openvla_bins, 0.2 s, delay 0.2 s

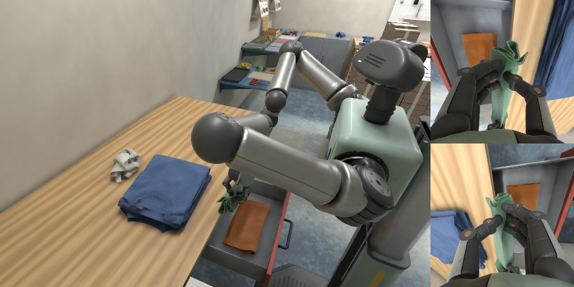R 152 88 1069, -19 77 61, 89 40 -23, 4, tips 0 -8 143, 23 7 145, 0 13 147, -23 8 145. L 71 189 917, -18 78 60, -89 -39 24, 6, tips 0 10 143, 23 -9 145, 0 -13 147, -23 -8 145. Base. Camera 1635, 3 -83 -55

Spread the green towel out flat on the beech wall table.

129 142 133 129 125 130 0 128 128 128 128 128 128 128 128 128 128 128 128 129 142 132 129 125 130 0 128 128 128 128 128 128 128 128 128 128 128 128 128 128 128
